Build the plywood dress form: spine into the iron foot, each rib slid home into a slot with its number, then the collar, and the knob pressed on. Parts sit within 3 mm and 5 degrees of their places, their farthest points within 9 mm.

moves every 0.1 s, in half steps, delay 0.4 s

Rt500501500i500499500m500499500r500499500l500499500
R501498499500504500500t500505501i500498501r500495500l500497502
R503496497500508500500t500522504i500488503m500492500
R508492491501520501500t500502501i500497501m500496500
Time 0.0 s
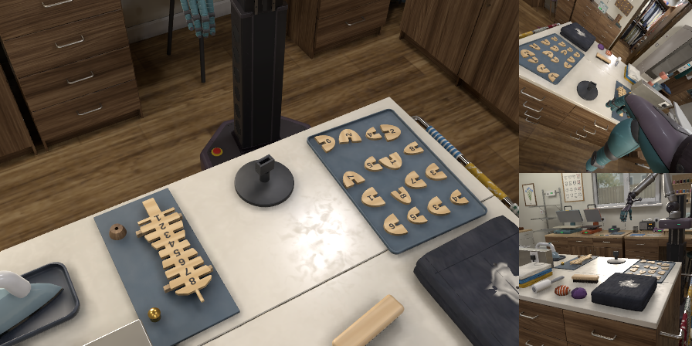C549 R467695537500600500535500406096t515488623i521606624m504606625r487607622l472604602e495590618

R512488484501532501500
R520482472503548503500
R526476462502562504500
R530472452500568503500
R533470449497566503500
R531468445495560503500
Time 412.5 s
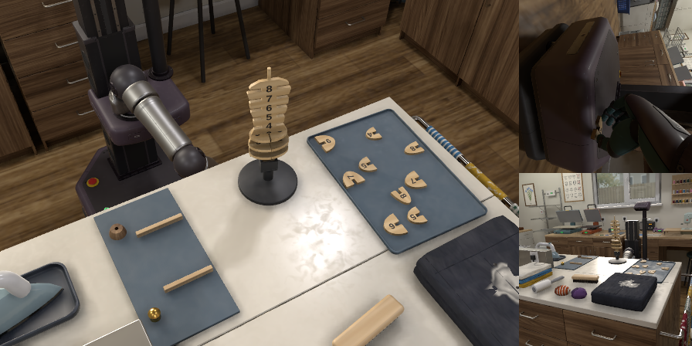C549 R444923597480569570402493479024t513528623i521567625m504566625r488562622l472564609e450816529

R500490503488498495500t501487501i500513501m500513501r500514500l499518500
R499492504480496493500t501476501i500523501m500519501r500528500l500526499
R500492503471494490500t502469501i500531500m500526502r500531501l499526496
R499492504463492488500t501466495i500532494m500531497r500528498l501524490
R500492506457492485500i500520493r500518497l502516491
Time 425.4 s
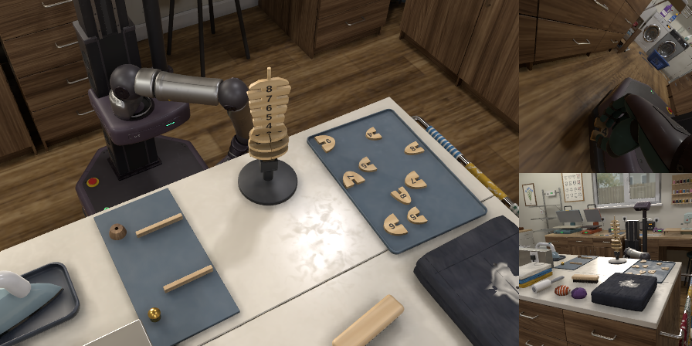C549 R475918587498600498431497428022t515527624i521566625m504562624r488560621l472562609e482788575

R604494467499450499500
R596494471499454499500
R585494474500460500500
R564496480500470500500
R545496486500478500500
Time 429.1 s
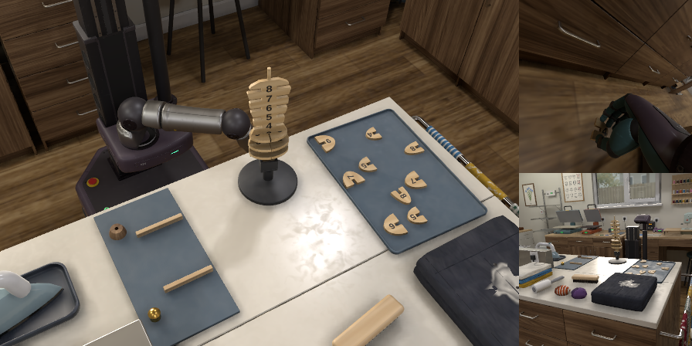C549 R511954576500600498481498402022t515527624i521566625m504562624r488560621l472562609e483824579

R499550501e500552500
R499546501e500548500
R500542500e500546500
R500538500e499540499
R500530500e499534499
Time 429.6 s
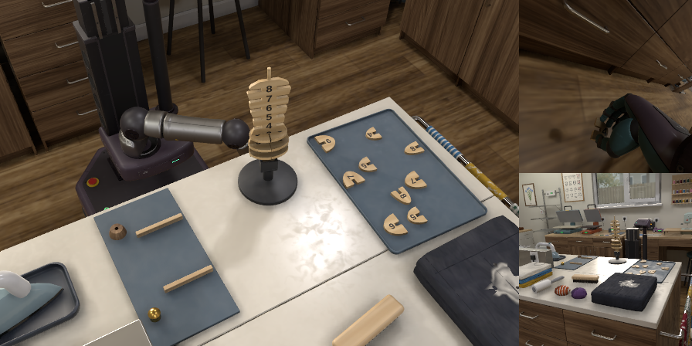C549 R511965576500600498481498402022t515527624i521566625m504562624r488560621l472562609e483835579

R499520499
hold
hold
hold
R500502500
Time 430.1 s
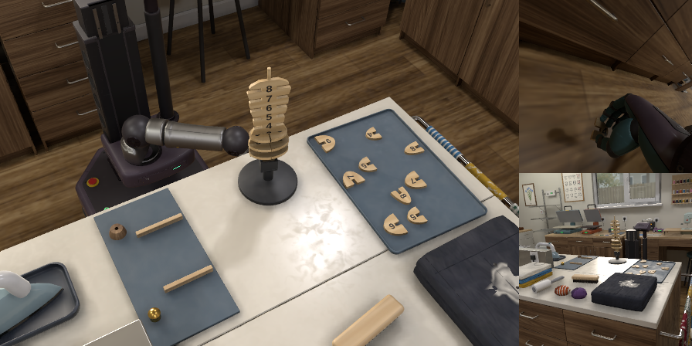C549 R511973576500600498481498402022t515527624i521566625m504562624r488560621l472562609e483844579

R500506500
R500514500
R499524501
R499534501
R500542500
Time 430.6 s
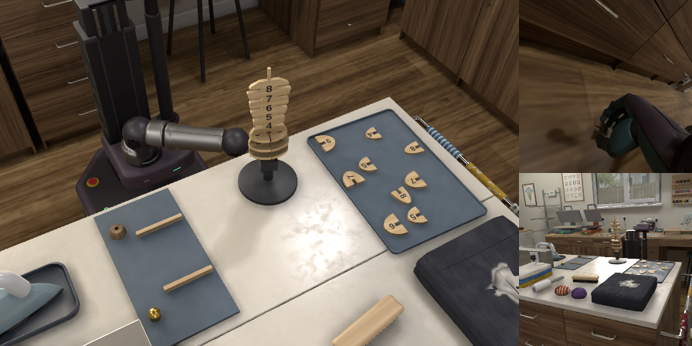C549 R511974576500600498481498402022t515527624i521566625m504562624r488560621l472562609e482845579

R500546500
R500540500
R500530500
R500518500500500500500
hold
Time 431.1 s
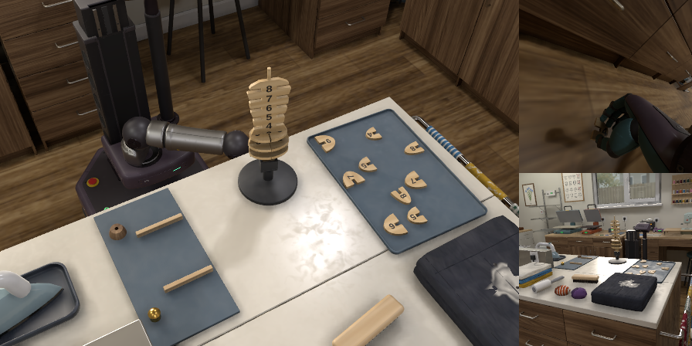C549 R510980576500600498481498402022t515527624i521566625m504562624r488560621l472562609e483850580

hold
hold
hold
R500500500
hold
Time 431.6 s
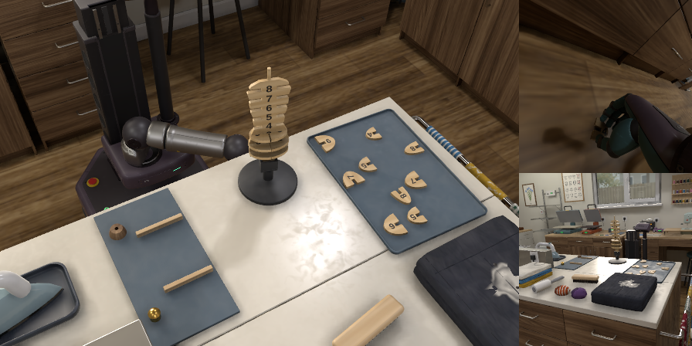C549 R511985576500600498481498402022t515527624i521566625m504562624r488560621l472562609e483855581

R500502500
R500504500
hold
R500504500
hold
R500504500
hold
R500504500
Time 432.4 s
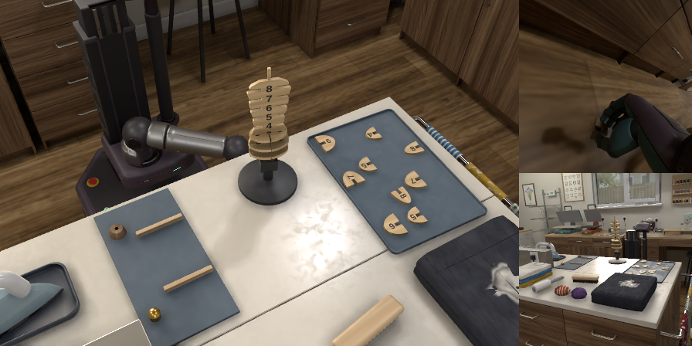C549 R511986576500600498481498402022t515527624i521566625m504562624r488560621l472562609e483856581

R500498500
hold
hold
hold
hold
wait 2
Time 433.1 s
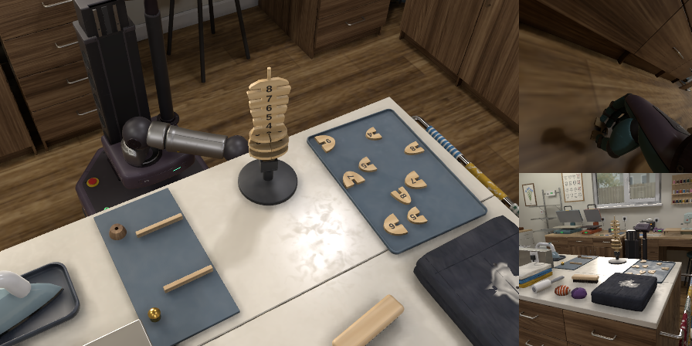C549 R511986576500600498481498402022t514527623i521566625m504562624r488560621l472562609e483857581

Rt501501500i499500500m500505501r500505501l500505501
Rt501492501i500509501m500514502r500515501l500512501
Rt500484501i500516500m500519501r500519500l499518501
Rt500485501i500516500m500516500r500513500l500514500
Rr500510499l501511499
Ri500503500
